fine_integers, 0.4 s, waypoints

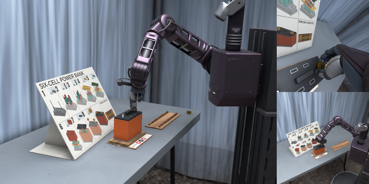R 451 -17 123, 0 0 -100, -1 -100 0, 18, tips 12 24 104, 20 54 106, 5 55 105, -9 35 48, -18 34 43. Base. Camera 561 1273 505, -10 -97 -23, -100 9 3
45132,-1719,12348,31384,-159,-4,1795,1246,2377,10416,2027,5375,10563,478,5491,10521,-852,3458,4772,-1805,3436,4316,0,0,0

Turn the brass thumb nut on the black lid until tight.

45160,-1712,12378,31405,18,-45,1783,1230,2255,10456,2016,5464,10526,494,5580,10527,-854,3518,4708,-1785,3476,4267,1,0,1
